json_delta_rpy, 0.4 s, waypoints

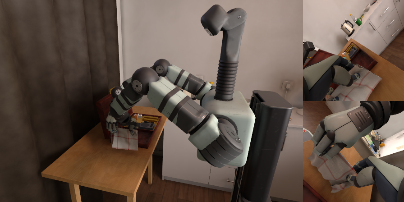R 565 -116 134, 1 -13 -99, 0 99 -13, 2, tips 13 33 103, 18 48 105, 3 49 104, -11 44 102. L 464 -114 131, -2 -11 -99, 0 99 -11, 2, tips 13 -35 102, 18 -49 104, 3 -49 105, -11 -45 102. Base. Camera 147 720 637, 24 -91 -34, -97 -25 1

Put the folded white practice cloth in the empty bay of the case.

{"right": {"position": {"x": -0.1, "y": -142.1, "z": -65.6}, "rotation": {"roll": -13.1, "pitch": 0.0, "yaw": 0.0}, "grip": 0.00, "thumb": {"thumb_x": 0.0, "thumb_y": 6.9, "thumb_z": -2.3}, "index": {"index_x": -0.4, "index_y": -5.7, "index_z": -2.0}, "middle": {"middle_x": 0.2, "middle_y": -0.9, "middle_z": -0.1}, "ring": {"ring_x": 0.2, "ring_y": -1.0, "ring_z": -0.4}}, "left": {"position": {"x": 0.8, "y": -141.0, "z": -66.9}, "rotation": {"roll": -13.1, "pitch": -0.1, "yaw": 0.3}, "grip": 0.00, "thumb": {"thumb_x": 0.8, "thumb_y": -5.0, "thumb_z": -1.8}, "index": {"index_x": -0.3, "index_y": 4.7, "index_z": -1.7}, "middle": {"middle_x": 0.1, "middle_y": 2.0, "middle_z": -0.9}, "ring": {"ring_x": 0.1, "ring_y": 0.2, "ring_z": -0.5}}, "base": {"forward": -0.1, "left": 0.1, "turn_left": 0.0}}
